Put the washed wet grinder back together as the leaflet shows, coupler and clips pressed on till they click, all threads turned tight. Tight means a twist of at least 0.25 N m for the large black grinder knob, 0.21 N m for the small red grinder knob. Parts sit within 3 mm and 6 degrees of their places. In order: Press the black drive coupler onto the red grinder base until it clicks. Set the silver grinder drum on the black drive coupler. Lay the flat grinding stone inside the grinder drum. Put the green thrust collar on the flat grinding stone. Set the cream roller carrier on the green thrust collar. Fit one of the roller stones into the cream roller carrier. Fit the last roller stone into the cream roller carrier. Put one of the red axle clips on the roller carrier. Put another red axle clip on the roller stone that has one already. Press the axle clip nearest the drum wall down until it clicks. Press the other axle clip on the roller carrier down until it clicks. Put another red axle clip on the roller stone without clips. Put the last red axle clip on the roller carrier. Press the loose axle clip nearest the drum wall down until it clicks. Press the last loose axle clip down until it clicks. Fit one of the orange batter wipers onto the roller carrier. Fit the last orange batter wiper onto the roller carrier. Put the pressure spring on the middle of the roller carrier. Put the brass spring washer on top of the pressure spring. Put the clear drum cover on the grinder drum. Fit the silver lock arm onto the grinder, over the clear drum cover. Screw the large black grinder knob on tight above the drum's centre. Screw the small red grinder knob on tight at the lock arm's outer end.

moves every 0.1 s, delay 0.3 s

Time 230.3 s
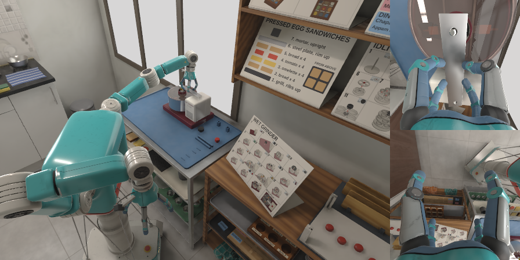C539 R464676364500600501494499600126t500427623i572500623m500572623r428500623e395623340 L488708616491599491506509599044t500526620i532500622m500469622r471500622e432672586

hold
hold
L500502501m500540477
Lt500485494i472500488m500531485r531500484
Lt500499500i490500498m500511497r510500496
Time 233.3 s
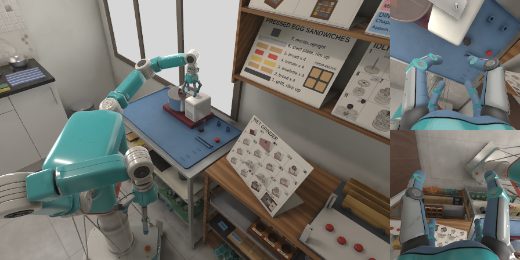C539 R464676364500600501494499600126t500427623i572500623m500572623r428500623e395623340 L498687569498600499596502528062t500538623i538500623m500462623r462500623e431657581

L512555501501510499500
L507559500500506499500e500520508
L504560500500503499500
L502560500500502499500
L501560500
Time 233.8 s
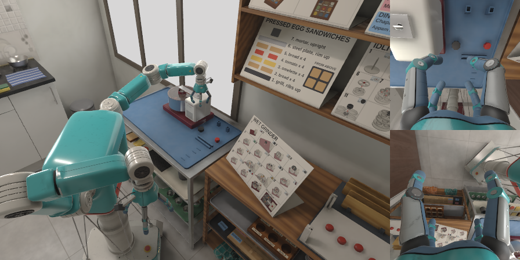C539 R464676364499600501494499600126t500427623i572500623m500572623r428500623e395623340 L508708567500600501600500498062t500538623i538500623m500462623r462500623e438665580

L501556500500501500500
L500546500
L500531500
L499514500
hold
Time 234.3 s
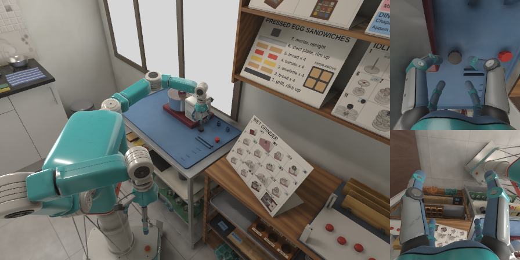C539 R464676364499600501494499600126t500427623i572500623m500572623r428500623e395623340 L509739567500600501600500495062t500538623i538500623m500462623r462500623e439677582

hold
hold
hold
hold
hold
